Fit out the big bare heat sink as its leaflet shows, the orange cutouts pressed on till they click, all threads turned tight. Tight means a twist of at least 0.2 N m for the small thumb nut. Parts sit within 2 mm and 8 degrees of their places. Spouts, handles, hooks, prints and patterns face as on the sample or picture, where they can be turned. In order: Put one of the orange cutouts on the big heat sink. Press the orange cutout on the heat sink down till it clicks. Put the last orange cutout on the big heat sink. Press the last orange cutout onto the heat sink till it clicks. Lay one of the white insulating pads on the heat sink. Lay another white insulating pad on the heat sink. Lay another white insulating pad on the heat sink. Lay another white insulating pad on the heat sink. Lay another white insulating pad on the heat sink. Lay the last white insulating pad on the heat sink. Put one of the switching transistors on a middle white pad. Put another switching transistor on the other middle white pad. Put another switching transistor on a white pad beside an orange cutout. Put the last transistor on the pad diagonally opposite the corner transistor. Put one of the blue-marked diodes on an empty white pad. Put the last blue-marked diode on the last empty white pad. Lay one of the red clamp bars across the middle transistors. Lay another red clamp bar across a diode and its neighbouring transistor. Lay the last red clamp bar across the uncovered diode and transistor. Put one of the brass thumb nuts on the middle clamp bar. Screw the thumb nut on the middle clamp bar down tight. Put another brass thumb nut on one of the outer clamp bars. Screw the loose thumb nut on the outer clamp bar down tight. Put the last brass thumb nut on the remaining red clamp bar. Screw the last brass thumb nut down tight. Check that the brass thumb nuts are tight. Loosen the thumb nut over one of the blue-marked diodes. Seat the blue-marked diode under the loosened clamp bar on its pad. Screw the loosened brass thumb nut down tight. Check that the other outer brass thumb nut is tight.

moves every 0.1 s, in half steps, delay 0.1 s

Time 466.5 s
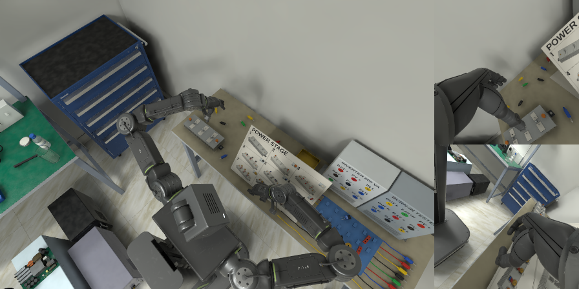C561 R529778329496600495417500555017t514519591i514560591m506536562r492534556l482533550e584717257 L485724412500600500427500432081t513510603i518411604m503410605r489410602l476412586e397707390

B504445509
B504449508
B503455507
B503460506
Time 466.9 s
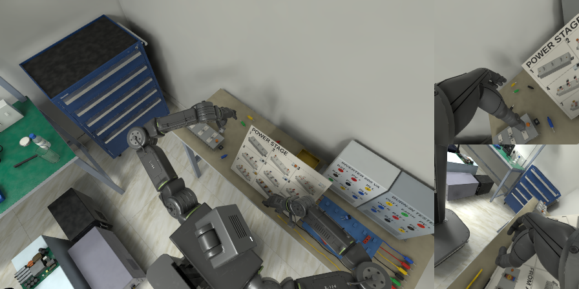C561 R546778314496600495415500553017t514519591i514560591m506536562r492534556l482533550e602717244 L500724396500600500429500430081t513510603i518411604m503410605r489410602l476412586e411707373

B502466505
B502471504
B501478503
B501484503
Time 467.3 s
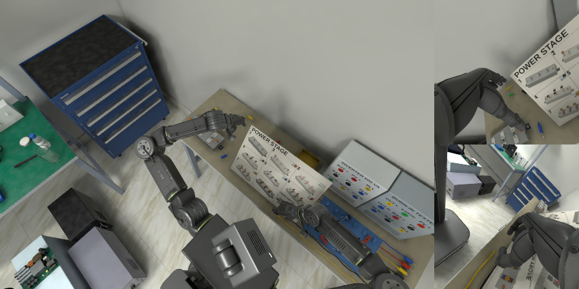C561 R555778306496600495414500552017t514519591i514560591m506536562r492534556l482533550e613717236 L508724388500600500430500429081t513510603i518411604m503410605r489410602l476412586e420707362

B501490502
hold
hold
hold
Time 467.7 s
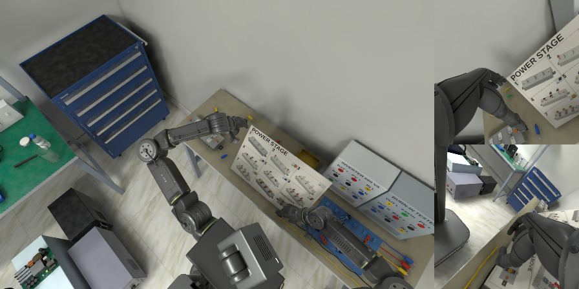C561 R558778304496600495414500551017t514519591i514560591m506536562r492534556l482533550e617717234 L511724385500600500430500429081t513510603i518411604m503410605r489410602l476412586e423707359

hold
hold
hold
R518504491502510501500
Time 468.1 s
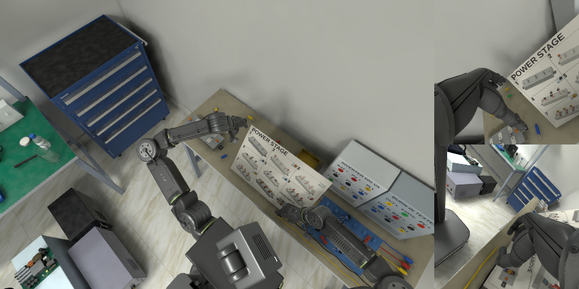C561 R558778304497600495414500551017t514519591i514560591m506536562r492534556l482533550e617717234 L510724385500600499430500429081t513510603i518411604m503410605r489410602l476412586e423707359

R538508486504520500500
R571514477505538498500
R597520470508550497500
R621526464509564495500e498504378
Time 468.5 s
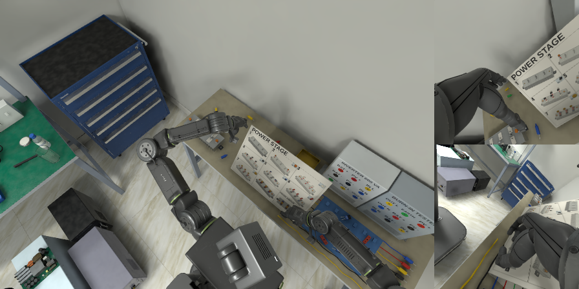C561 R565780302496600497422499563017t514519591i514560591m506536562r492534556l482533550e617718228 L510724385500600499430500429081t513510603i518411604m503410605r489410602l476412586e423707359

R633530457512570495500
R640530456511576492500
R642530456512576490500
R642530456510578489500
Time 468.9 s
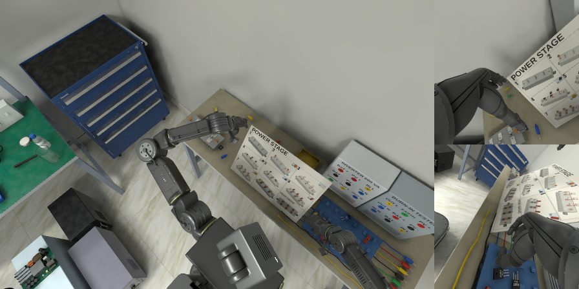C561 R588785296499600505453496588017t514519591i514560591m506536562r492534556l482533550e616719207 L510724385500600499430500429081t513510603i518411604m503410605r489410602l476412586e423707359

R641530458508576488500
R630528462506572487500
R617526466505564489500
R593518475503550490500
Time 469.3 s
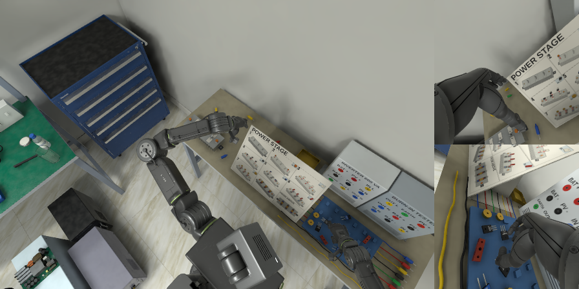C561 R609789290507599508490493599017t514519591i514560591m506536562r492534556l482533550e612723193 L510724385500600499430500429081t513510603i518411604m503410605r489410602l476412586e423707359

R568512480502536492500
R539506488501520494500
R518502495502510496500
hold
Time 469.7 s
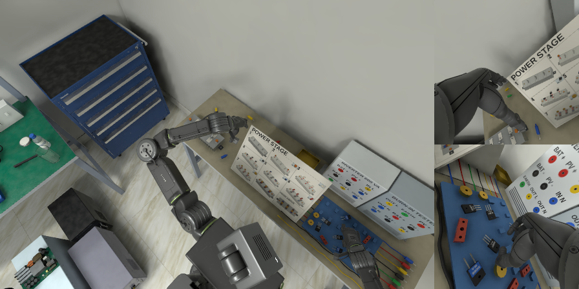C561 R623792286513599507514491599017t514519591i514560591m506536562r492534556l482533550e610725190 L510724385500600499430500429081t513510603i518411604m503410605r489410602l476412586e423707359

hold
hold
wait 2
R497508496
R497516496
